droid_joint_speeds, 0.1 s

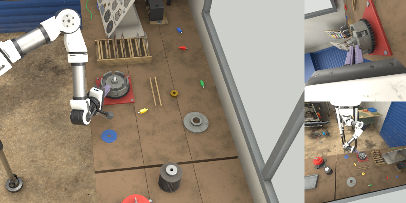R joints -39 106 137 124 136 112 -69, 674 167 883, 41 88 -26, -11 -24 -97, 4. Torso joints 660. Base. Camera 758 -1023 2274, 6 63 -78, 100 -2 6

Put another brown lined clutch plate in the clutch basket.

[-0.10, -0.04, -0.37, 0.15, -0.26, 0.30, -0.46, 0.81, 0.000, 0.000, 0.000, 0.00]
